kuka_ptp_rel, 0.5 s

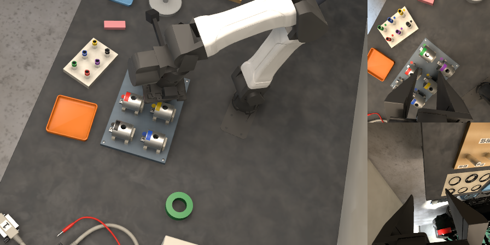R joints -10 -6 109 56 75 -24, 352 -325 127, 37 19 -91, -30 95 8, 75. L joints -39 -12 121 67 76 84, 292 380 112, 21 -15 -97, -83 -55 -10, 46. Camera 128 1020 1205, 4 -44 -89, -92 -37 14

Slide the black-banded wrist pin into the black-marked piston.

L: PTP_REL {A1 10.15, A2 6.38, A3 -5.99, A4 -2.04, A5 6.89, A6 -7.30}
L: GRIP(31.8)
